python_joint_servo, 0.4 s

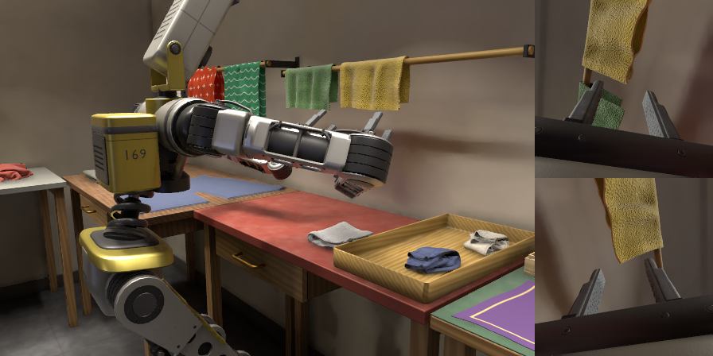R joints 75 53 -100 106 -73 -69 40, 559 -188 1055, 74 21 63, -64 -3 77, 54. L joints 71 26 -95 99 -63 -78 15, 557 35 1059, 76 -14 63, 64 3 -76, 54. Torso joints 319. Base. Camera -314 -994 1130, 52 83 -18, 84 -54 -2
right.servo_j([1.311, 0.923, -1.746, 1.850, -1.267, -1.203, 0.700])
right.gripper.move(0.054)
left.servo_j([1.244, 0.452, -1.651, 1.736, -1.100, -1.356, 0.258])
left.gripper.move(0.054)
torso.move(0.319)
base.move(0.000, 0.000, 0.000)

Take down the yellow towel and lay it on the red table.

right.servo_j([1.357, 0.870, -1.703, 1.765, -1.219, -1.127, 0.715])
left.servo_j([1.284, 0.419, -1.608, 1.679, -1.052, -1.301, 0.261])
